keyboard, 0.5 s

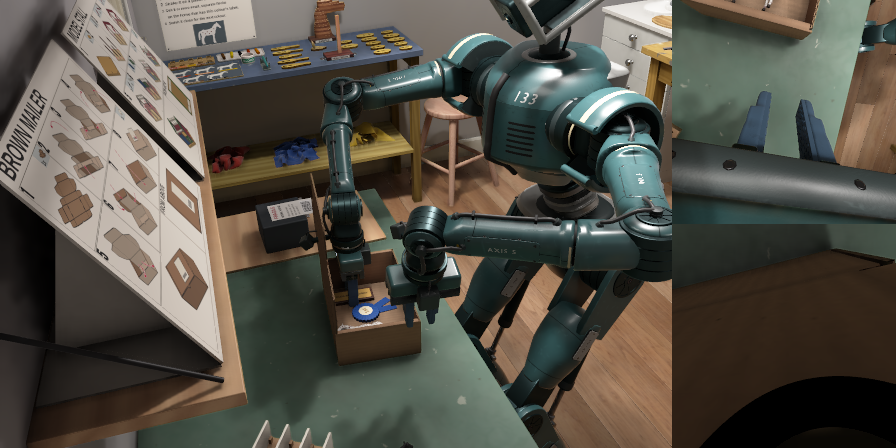R -41 866 1136, -1 100 0, -14 0 99, 46. L 80 724 870, -4 97 25, 99 0 14, 26. Base. Camera 884, -4 52 85, 100 9 0

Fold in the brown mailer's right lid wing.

R> d1 r44 w3 L> w1
